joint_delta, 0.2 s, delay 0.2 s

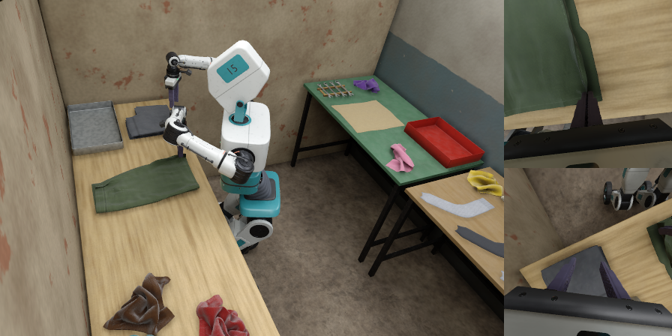R joints 123 69 -109 94 -78 101 -146, 437 -422 972, 0 0 -100, 17 99 0, 59. L joints 107 -16 -108 78 112 -74 111, 360 -141 838, -1 3 -100, 40 -92 -3, 2. Torso joints 279. Base. Camera 102 1406 2134, -6 -75 -66, -99 -1 11

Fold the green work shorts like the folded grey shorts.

R501499501499501502500500 L472489505477476492499498 T499 B500500500
